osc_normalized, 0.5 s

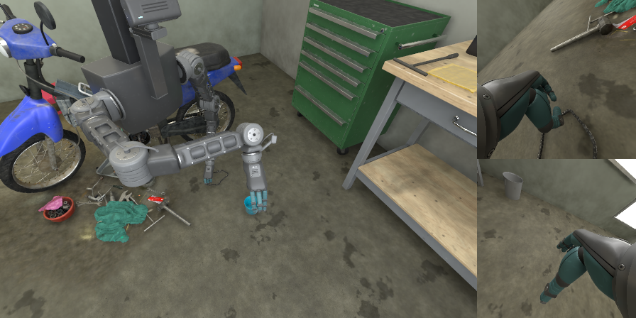R 633 -68 684, 0 10 -100, 67 -74 -7, 96, tips 15 -12 123, 21 106 124, 4 106 125, -13 107 122. L 65 228 46, -2 0 -100, -50 86 1, 6, tips 17 -32 106, 18 -62 108, 6 -44 74, -10 -40 66. Base. Camera 862 -518 1370, -40 57 -72, 82 58 0

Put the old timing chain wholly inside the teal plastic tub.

[0.000, 0.000, 0.000, 0.000, 0.000, 0.000, -1.00, 0.000, 0.000, 0.000, 0.000, 0.000, 0.000, 0.000, 0.000, 0.000, 0.000, 0.000, 0.000, 0.006, 0.003, -0.073, 0.065, 0.035, 0.009, 0.87, 0.000, 0.000, 0.000, 0.000, 0.000, 0.000, 0.000, 0.000, 0.000, 0.000, 0.000, 0.000, 0.000, 0.000, 0.000]
